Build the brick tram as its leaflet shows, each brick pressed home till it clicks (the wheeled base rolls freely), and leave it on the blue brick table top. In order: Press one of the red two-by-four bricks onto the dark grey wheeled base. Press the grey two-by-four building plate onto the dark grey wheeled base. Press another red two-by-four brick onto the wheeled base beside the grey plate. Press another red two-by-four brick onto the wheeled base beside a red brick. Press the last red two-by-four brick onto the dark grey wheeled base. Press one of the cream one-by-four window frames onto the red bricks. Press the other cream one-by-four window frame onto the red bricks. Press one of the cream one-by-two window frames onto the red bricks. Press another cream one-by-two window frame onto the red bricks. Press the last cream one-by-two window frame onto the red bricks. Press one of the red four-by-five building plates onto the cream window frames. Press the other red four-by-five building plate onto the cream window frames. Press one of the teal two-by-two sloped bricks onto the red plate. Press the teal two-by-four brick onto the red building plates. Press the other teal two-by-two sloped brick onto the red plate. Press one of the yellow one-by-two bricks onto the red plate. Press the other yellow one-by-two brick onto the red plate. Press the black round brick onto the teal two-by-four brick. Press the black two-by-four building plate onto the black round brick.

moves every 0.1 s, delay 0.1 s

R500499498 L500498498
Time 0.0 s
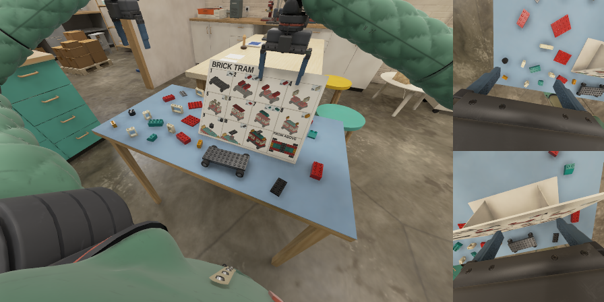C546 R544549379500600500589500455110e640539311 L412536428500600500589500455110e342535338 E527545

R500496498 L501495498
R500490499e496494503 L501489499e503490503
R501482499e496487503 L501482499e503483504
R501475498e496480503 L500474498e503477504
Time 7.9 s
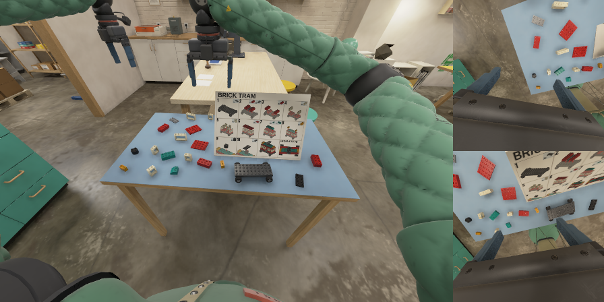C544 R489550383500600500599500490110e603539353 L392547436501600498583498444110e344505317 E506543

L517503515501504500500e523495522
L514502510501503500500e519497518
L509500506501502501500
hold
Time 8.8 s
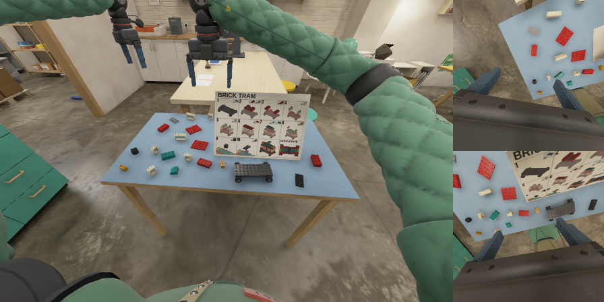C544 R488550383500600500599500490110e603539353 L399549443500600500579500439110e353501324 E506543

hold
hold
hold
R499506497500501500467e499497500 L503506501500500500467
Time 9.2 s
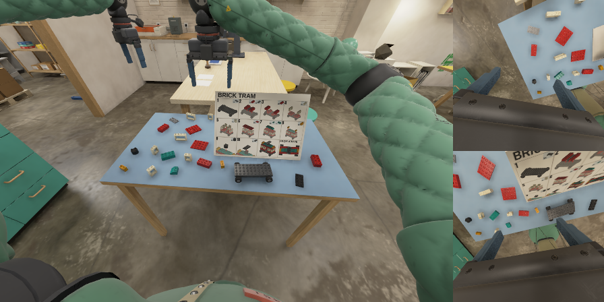C544 R489550383500600500599500490110e602539353 L399549442500600500579500439110e352501323 E506543

R497516494e505488497 L506516504
R494530491500503500500e507480495 L510531509
R492542488500505500500e506480495 L513543513
R490552486500506501500e502497499 L515553516
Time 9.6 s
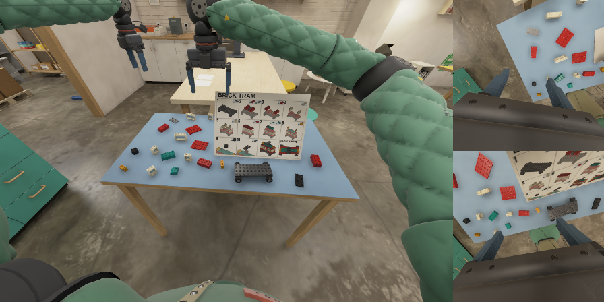C544 R487558381501600500599499487110e605534352 L401556444500600500579500438077e354503326 E506543

R490554486500507501500 L516554517
R490556485500508501500 L517555517e520526528
R489556484500509500500 L517556517e522526528
R489555485500509500500 L516554516e522527527
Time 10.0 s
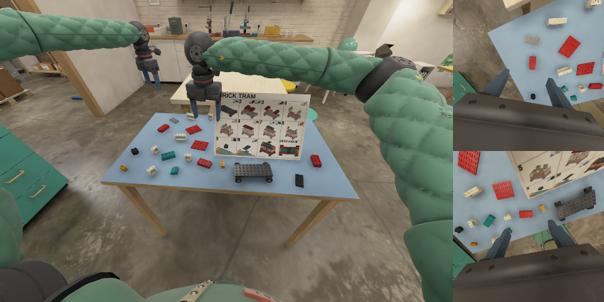C544 R482581376500600500597500477077e606537352 L408580452500600499579500439077e359512335 E506543

R489556485501509500500 L516556515e523531528
R492554487501507501500 L514555513e523531526
R493550489500506501500 L511552511501500499500e521530523
R495543492 L509545508e518528519
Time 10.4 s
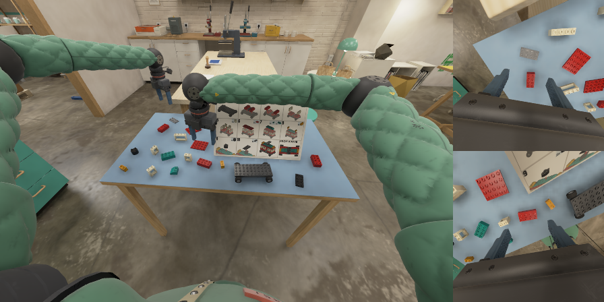C544 R478605370501600500594500465077e603549354 L414604459500600499579500439077e365521343 E506543

R497534494500502500500 L506535505501500500500e515526516
R499522496 L503522501e512519512
R500512498 L501513499
R501504499
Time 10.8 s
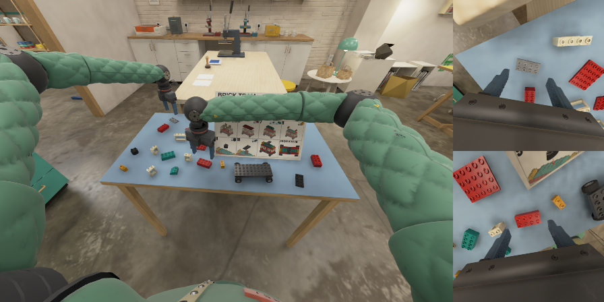C544 R476620367500600500592500461077e601557354 L416620461500600500579500438077e369529347 E506543

L501500499
R501499499
hold
hold
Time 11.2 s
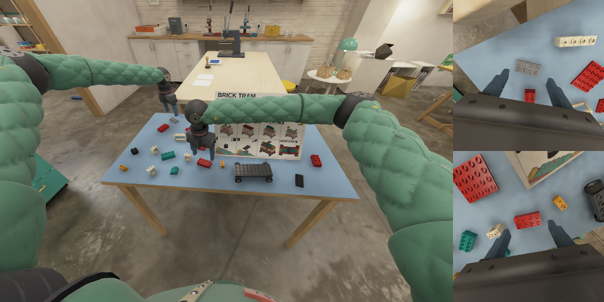C544 R476622368500600500592500462077e601558354 L416622462500600500579500438077e369529348 E506543

hold
R500497498
L500497499
R501497498
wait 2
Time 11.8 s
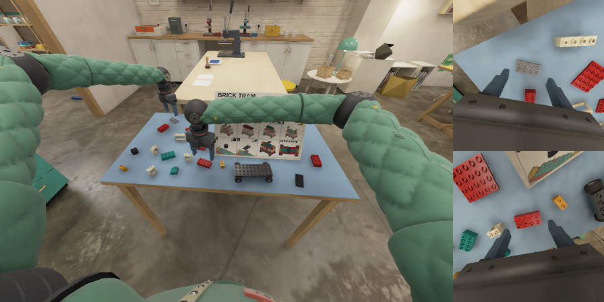C544 R476621367500600500592500462077e601558354 L416622462500600500579500438077e369529348 E506543

hold
R500506499
R500515499
R501523500
R501525500
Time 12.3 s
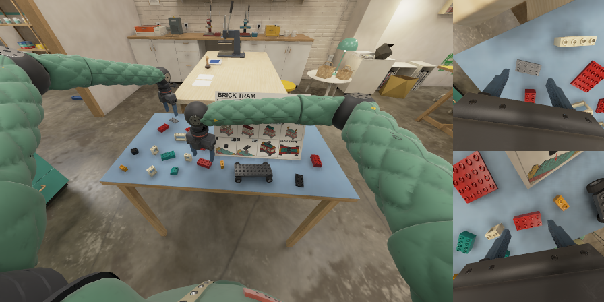C544 R476625367500600500592500462077e601560354 L416622462500600500579500438077e369529348 E506543

R501521499
R501514499
R501505499501501500500
hold
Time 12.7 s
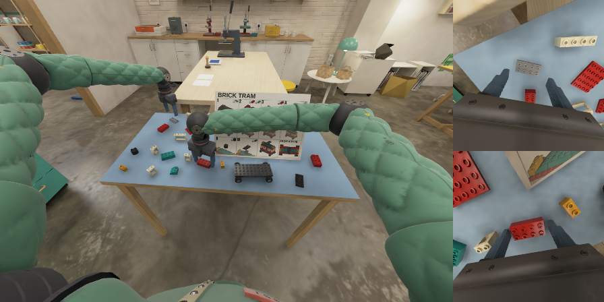C544 R476634368500600500592500462077e600565354 L416622462500600500579500438077e369529348 E506543

hold
R501498499500500500475
hold
hold
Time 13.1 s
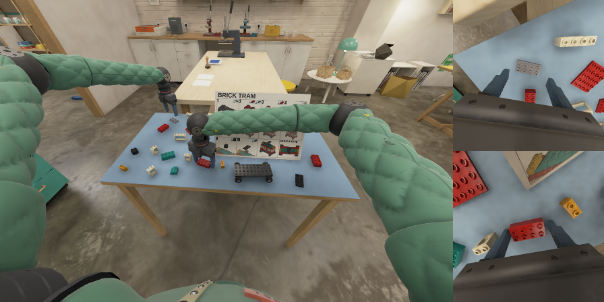C544 R476634368500600500592500461077e600565354 L416622462500600500579500438077e369529348 E506543

hold
hold
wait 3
R500492500
R501484500500500501500
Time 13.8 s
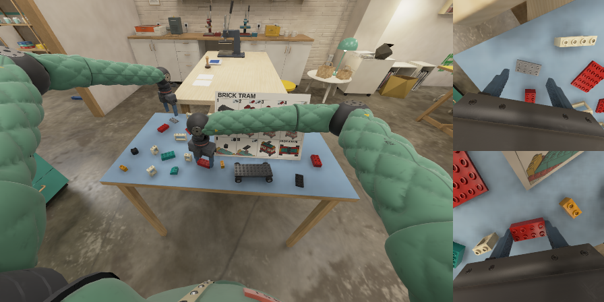C544 R476634368500600500592500461063e600565354 L416622462500600500579500438077e369529348 E506543

R505478498
R509476497500502500500
R516477496500506500500
R523479494500510500500
